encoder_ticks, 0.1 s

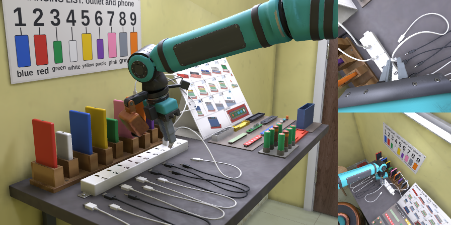R joints -13 4 103 -16 80 -63, 659 78 76, -5 -29 -96, -99 17 0, 15. Base. Camera -55 753 384, 71 -67 -23, -69 -73 -1
1897,2092,3222,1865,2958,1330,15,0,0,2048

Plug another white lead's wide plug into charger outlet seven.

1853,2103,3229,1748,2969,1290,0,0,0,2048
